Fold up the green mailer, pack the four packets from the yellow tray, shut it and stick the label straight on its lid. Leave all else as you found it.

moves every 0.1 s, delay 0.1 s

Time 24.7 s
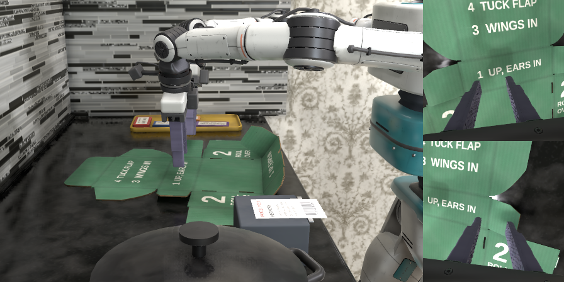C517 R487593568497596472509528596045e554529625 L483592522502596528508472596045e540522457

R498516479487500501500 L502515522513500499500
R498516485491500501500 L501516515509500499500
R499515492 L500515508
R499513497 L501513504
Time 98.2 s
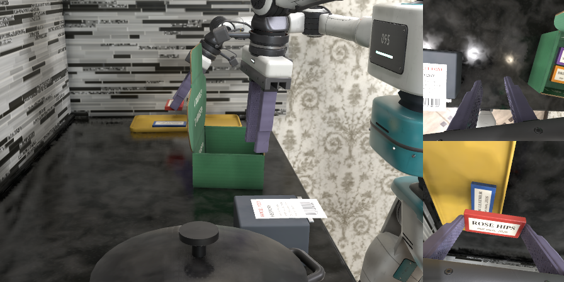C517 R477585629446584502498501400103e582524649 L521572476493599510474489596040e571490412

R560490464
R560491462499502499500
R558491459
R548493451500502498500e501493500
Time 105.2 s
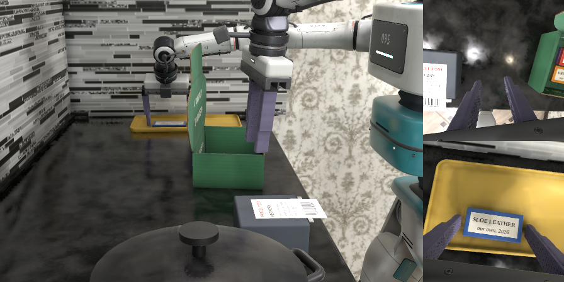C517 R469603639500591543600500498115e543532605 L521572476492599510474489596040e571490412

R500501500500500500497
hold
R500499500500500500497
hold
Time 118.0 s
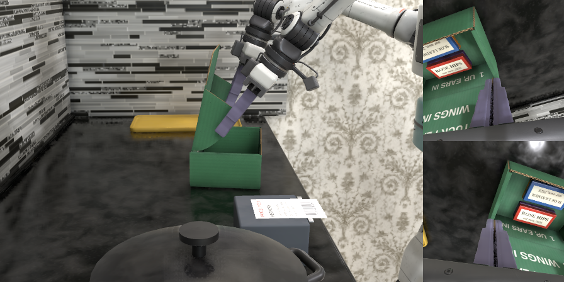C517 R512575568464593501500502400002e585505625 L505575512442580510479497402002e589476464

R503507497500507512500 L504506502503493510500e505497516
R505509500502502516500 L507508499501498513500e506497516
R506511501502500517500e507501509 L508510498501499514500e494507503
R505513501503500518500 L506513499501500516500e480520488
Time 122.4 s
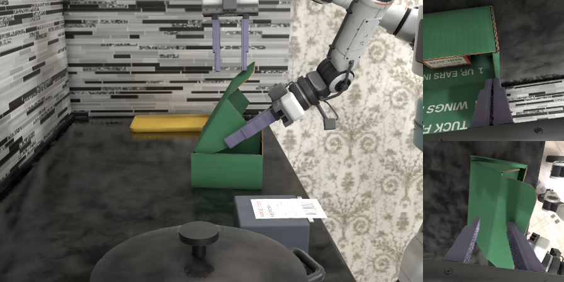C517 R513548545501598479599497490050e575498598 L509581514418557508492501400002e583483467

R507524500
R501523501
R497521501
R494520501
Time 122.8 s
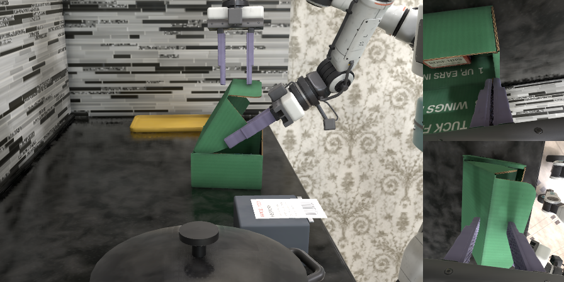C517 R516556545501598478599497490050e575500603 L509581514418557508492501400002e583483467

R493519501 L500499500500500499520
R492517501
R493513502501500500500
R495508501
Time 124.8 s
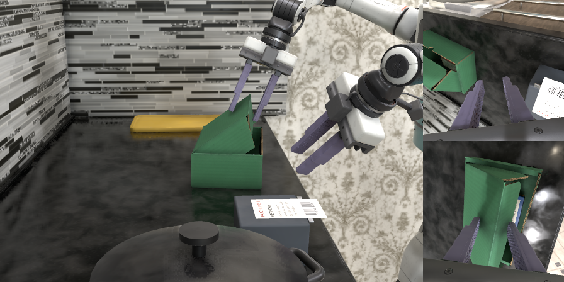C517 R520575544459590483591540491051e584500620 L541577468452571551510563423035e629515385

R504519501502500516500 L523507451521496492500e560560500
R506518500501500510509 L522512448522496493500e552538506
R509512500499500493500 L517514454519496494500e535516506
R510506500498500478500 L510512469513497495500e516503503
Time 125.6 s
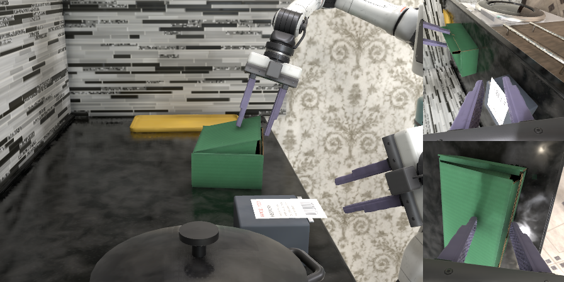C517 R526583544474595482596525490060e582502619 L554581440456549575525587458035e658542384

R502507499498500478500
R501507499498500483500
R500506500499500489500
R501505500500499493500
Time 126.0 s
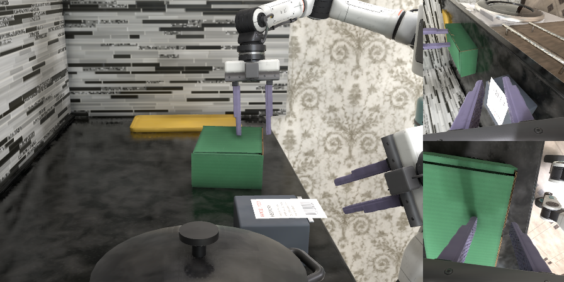C517 R527586544506597478599492490060e575509611 L554581440456550574526587457035e658542384

hold
R497498501500500500470
R491486506501500504500
R479478513502500507500
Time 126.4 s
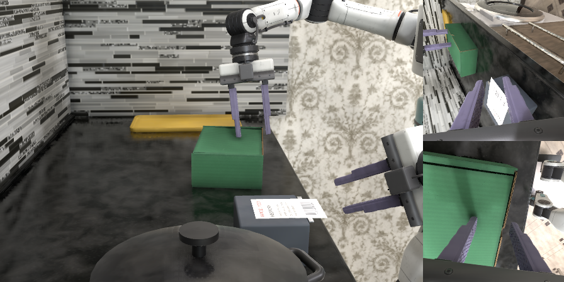C517 R527586544511597478599487490059e574511609 L554581440456550574526587457035e658542384

R467480520503500508500
R463488522503500508500
R468493519502500507500 L499500500
R478496513502500505500e500497496
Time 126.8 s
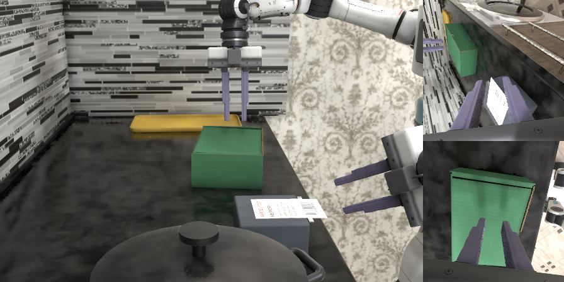C517 R514578551500598482599498490030e574508609 L554581440456550574526587457035e658542384

R490498506501500503500
hold
hold
hold
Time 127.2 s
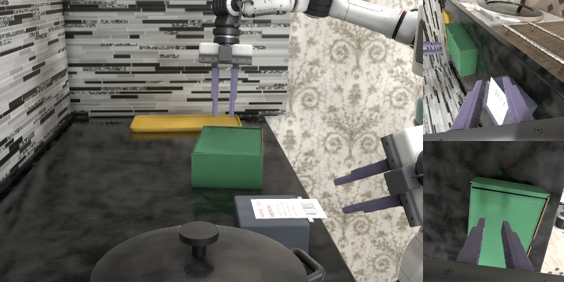C517 R508577555495598483599503490030e574507608 L554581440456550574526587457035e658542384

L498508505510500506500e499499500
L495516509519500511500e492496498
L491516506519500511500e480488495
L488509502514499509500e467480494
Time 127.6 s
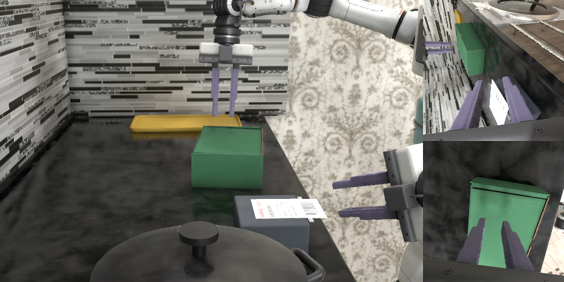C517 R509577555495598483599503490030e574507608 L553585443453535581518594470035e657541384

L485505501512499508500e458475495
L484503500508499506500e460481498
L482500499503499503465e472490501
L488497500e487496501
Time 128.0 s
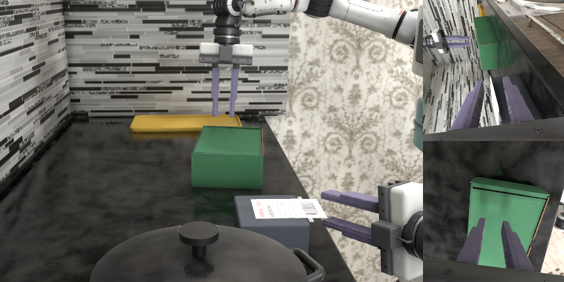C517 R508577555495598483599503490030e574507608 L547588443450515585508599487035e640533382

Le497499501
L499500500
hold
hold
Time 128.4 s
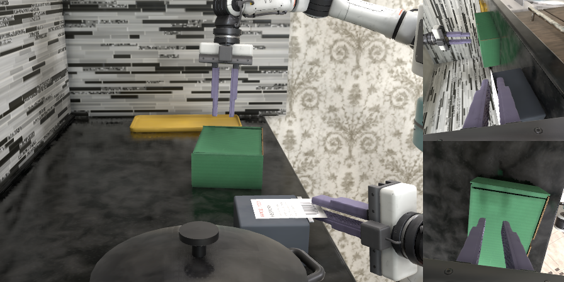C517 R509577555495598483599503490030e574507608 L544587443449514585507599488003e637531382

hold
L500500500
L500499500
L501496500499500498500
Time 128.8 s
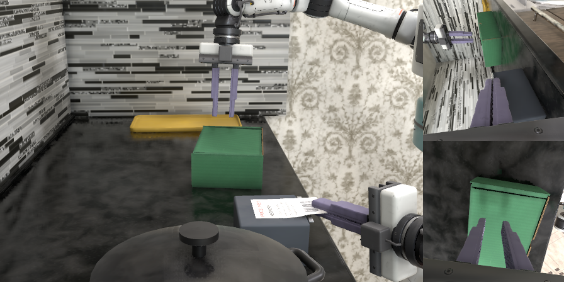C517 R508577555495598483599503490030e574507608 L544587443449512585507599490001e636531382

L503492500501500496500
L505486500503500494500
L507481500504500493500
Re500501500 L507473504503499495500e523502500
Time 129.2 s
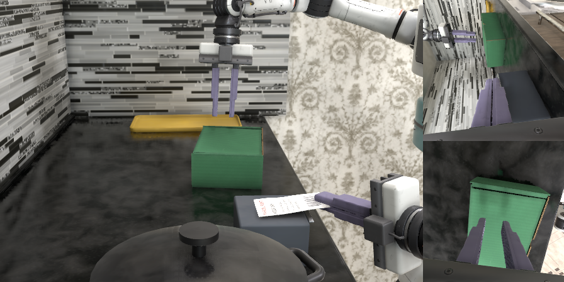C517 R509577555495598483599503490030e574507608 L545583443450512585513599493000e641532382

L506464511
L499469529501501499500
L488481550501502500500
L481494563501503500500
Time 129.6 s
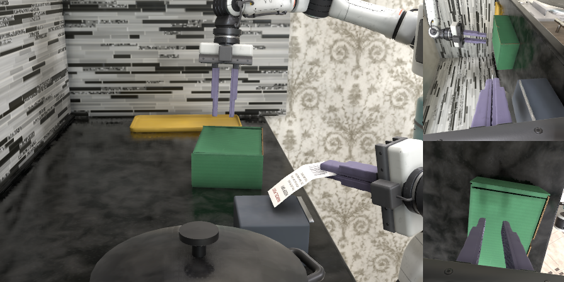C517 R509577555495598483599503490030e574508608 L547571449450512586517598496000e649533382

L480498566501503499500
L481499566501502499500
L481500566501502499500e443497511
L480500566501502499500e443501517
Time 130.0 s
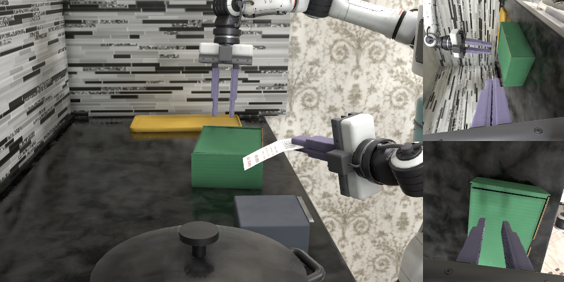C517 R508577555495598483599503490030e574508608 L539569477454512588518598497000e629531383

L479500565501502499500
L480501566501502499500
L480500566501502500500
L482501564500502500500
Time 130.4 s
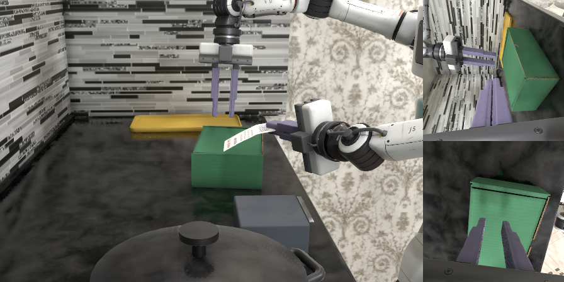C517 R508577555495598483599503490030e574508608 L530569506458511590520598498000e605535393

L485502562500502499500
L490503554
L495505543
L498504525501500500500
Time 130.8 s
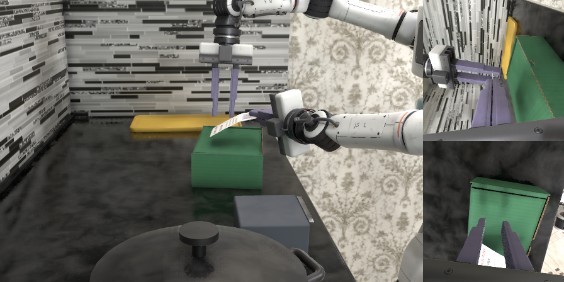C517 R508577555495598483599503490030e574508608 L525569533461511591521598497000e588545408

L499502509
hold
hold
L497506501
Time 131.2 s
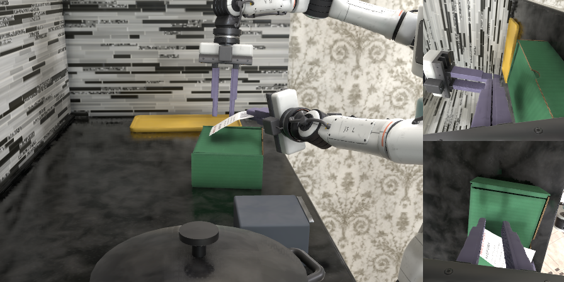C517 R508577555495598483599503490030e574508608 L524570539461510592521598498000e586551413

L494512501499499500500
L496514501
R500500498 L499513500
R499503488 L501513500
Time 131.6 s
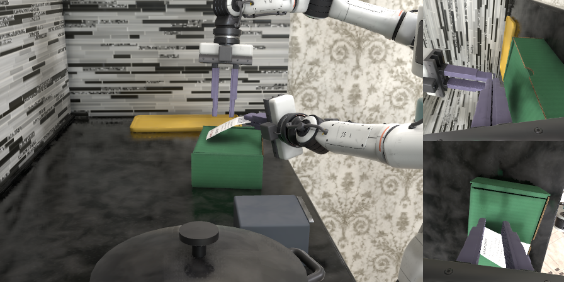C517 R508577555495598483599503490030e574508608 L523574540460511591521598497000e586553414

R498506478 L502514500
R497508471 L503513499
R497507470 L503513499
R498507473 L502511500
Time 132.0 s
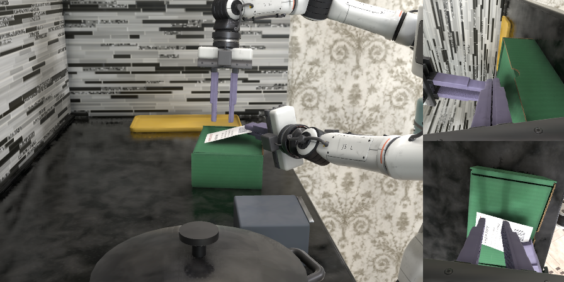C517 R508578549495598483599503490030e572509602 L523580540460511591521598497000e587557415

R498505479e495500483 L501508500500500500512
R499503488 L500504500
R500501496
hold
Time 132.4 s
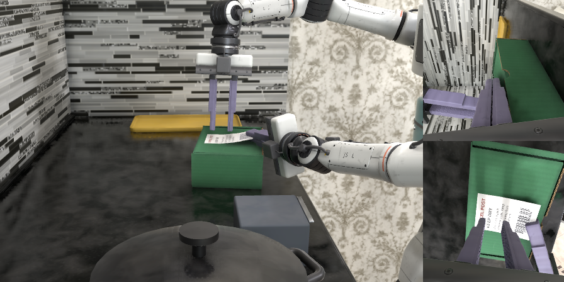C517 R507581538495599483599503490030e570510595 L524584540460511591521598498000e588559415

hold
hold
R500501500
R499507500 L501503500
R499513500 L501502500
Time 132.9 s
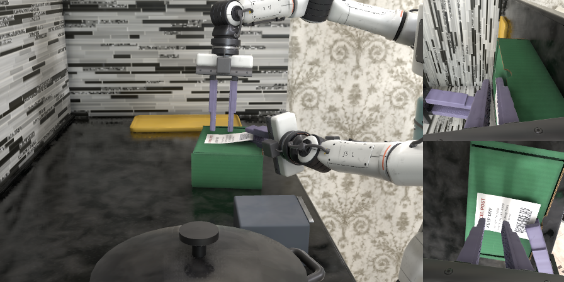C517 R507581538495598483599503490030e570510595 L524583540460510591520598498011e588558415

R500515500
R500512500500500501500 L502502501500501500500
R500508501 L507501503500503500500
R500506501500500499500 L515502506500506500500
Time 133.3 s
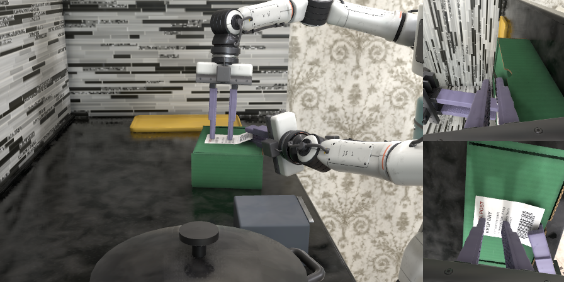C517 R507586538495598483599504490030e569512595 L524583540460511591520598497012e587558415

R500505500500501498500 L521502508500509499500e490479501
R500503500500500498500 L526501509500512499500
R500497500500500499500 L532497510500514499500
R501490500500500501500 L534490509501515500528
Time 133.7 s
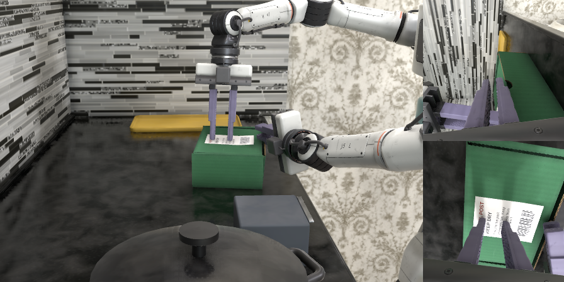C517 R507587538496598483599502490030e569513594 L532582542472511595520598495012e584550415

R510487499 L535482507500515500500
R519491498 L534476504500515500500
R522499498500500501500 L526478502500512500500
R520506498500500502500 L516483501500507499500
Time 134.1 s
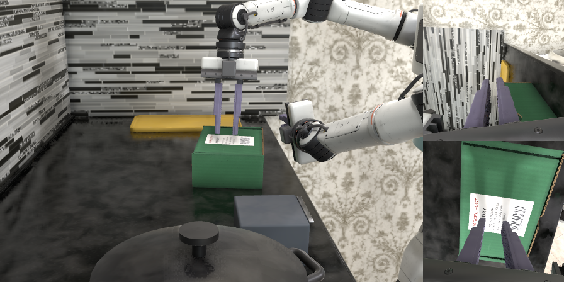C517 R511583537495598483599503490030e571509598 L547575545493510599518598491012e580537416

R513511499 L507490501500503499500
R505514500
R500511500
R500504500
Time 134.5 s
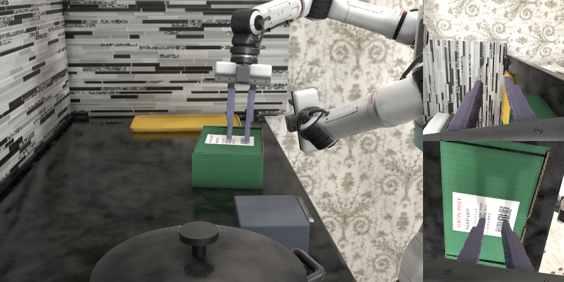C517 R517587537493598483599505490030e572509603 L551571545500510599518598490040e580532416

R500497500
R500488501e503491500
R502473506
R506464515
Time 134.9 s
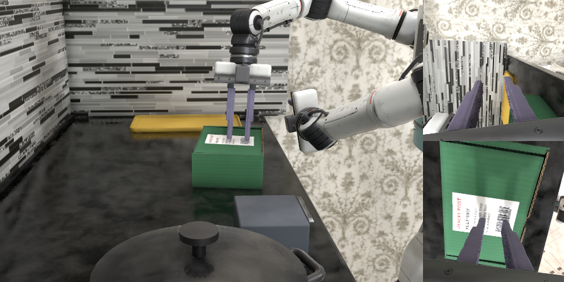C517 R517585537494598483599505490030e572508602 L551571545500510599519598490040e580532416

R511467529
R513475540
R512482537 L500500500
R510487528
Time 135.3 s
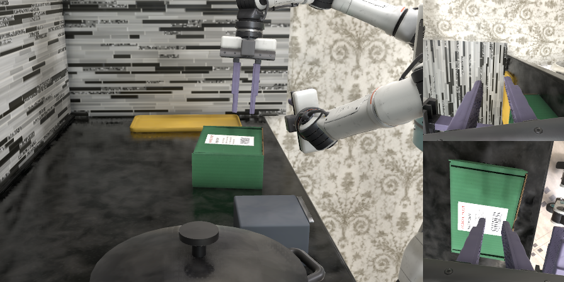C517 R521571548493598483599505490030e579502613 L551571545500510599518598490040e580532417

R506494515
hold
hold
hold
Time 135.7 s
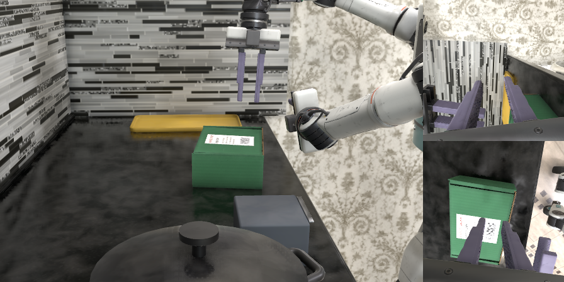C517 R524568556493598483599505490030e583501619 L551571545500510599518598490040e580532416

hold
hold
hold
hold
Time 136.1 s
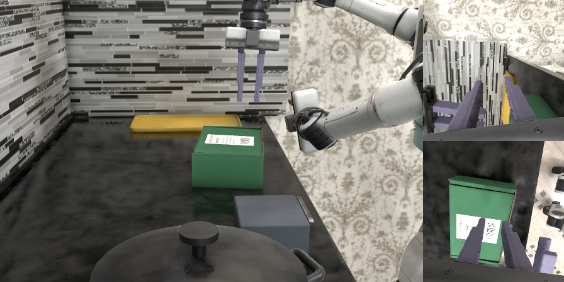C517 R524568556493598483599505490030e583501619 L551571545500510599518598490040e580532416

hold
hold
hold
hold
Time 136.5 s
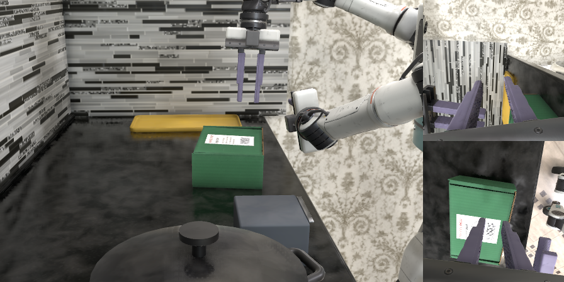C517 R524568556493598483599505490030e583501619 L551571545500510599518598490040e580532416

done
